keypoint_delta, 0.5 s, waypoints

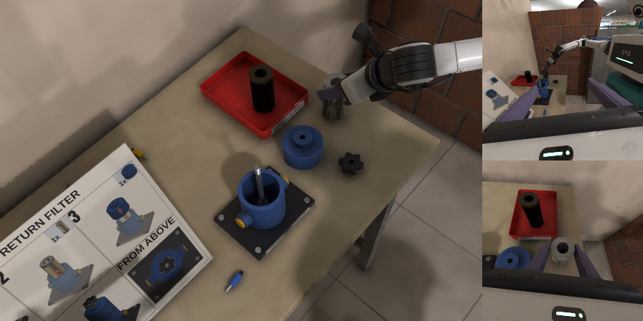R 116 754 649, -38 76 53, 81 0 58, 57. L -121 567 72, 62 20 76, 78 -11 -61, 128. Camera 1695, -10 84 53, 99 12 0

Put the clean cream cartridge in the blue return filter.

R500479500511500505487500491 L500500500
